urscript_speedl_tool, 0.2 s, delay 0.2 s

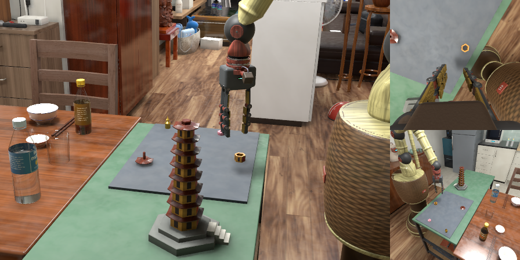R 126 506 1318, 1 100 -1, 96 -1 29, 46. Base. Camera 649, 1 37 93, 100 -2 0

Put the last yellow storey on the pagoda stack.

speedl(in_tool([0.099, 0.073, 0.112, 0.01, 0.00, 0.11]), a=5)
rq_move(166)
set_base([0.000, 0.000, 0.00])
